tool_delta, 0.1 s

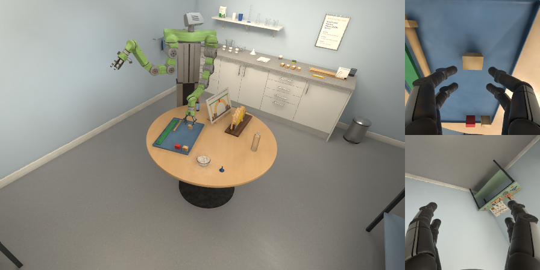R -741 767 1941, -61 71 -35, 13 -35 -93, 126, tips 18 -74 147, 18 74 147, -18 74 147, -18 -74 147. L -57 1250 1810, -5 99 -16, 96 0 -30, 57, tips 18 36 147, 18 -36 146, -18 -37 147, -18 36 147. Base. Camera 1332, 3 61 79, 100 -6 0

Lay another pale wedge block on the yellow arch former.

R500500500500500500500t500500500i500500500m500500500r500500500 L503500517500500501501t500500500i500499500m500500500r500500500 B500500500
